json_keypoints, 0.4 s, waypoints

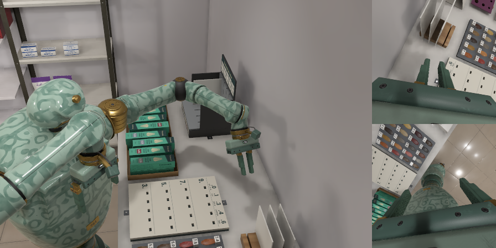R 333 -100 407, 0 0 -100, 0 -100 0, 110. L 534 409 187, 45 -34 -82, -60 -80 0, 20. Base. Camera 891 -559 1140, -43 68 -60, 84 54 1
{"right": {"points": [333.3, -99.5, 526.8, 333.1, -34.7, 406.7, 333.2, -164.7, 407.0]}, "left": {"points": [479.9, 449.4, 286.2, 522.4, 392.6, 187.4, 546.4, 424.4, 187.5]}, "base": [0.0, 0.0, 0.000]}

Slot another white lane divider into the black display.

{"right": {"points": [333.6, -99.8, 526.8, 333.2, -34.9, 406.7, 333.3, -164.9, 406.8]}, "left": {"points": [581.0, 383.4, 243.6, 610.6, 317.9, 145.5, 641.0, 343.5, 145.6]}}
